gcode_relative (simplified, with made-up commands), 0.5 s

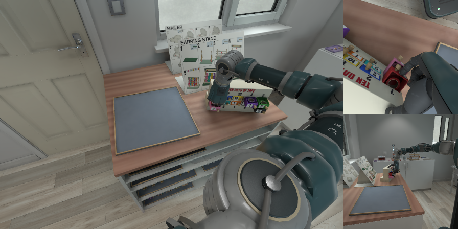R 291 -626 951, 45 -62 -64, -37 52 -77, 49, tips 15 0 124, 15 85 125, 7 44 74, -10 40 66, -22 39 59. Base. Head -50 48. Camera 99 -63 1422, 43 -51 -74, -77 -64 0

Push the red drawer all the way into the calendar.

G91 G1 X2.4 Y-3.9 Z7.8 A-2.8 B-2.2 C0.2 S30.1
M100 (thumb) 0.7 8.4 -1.0
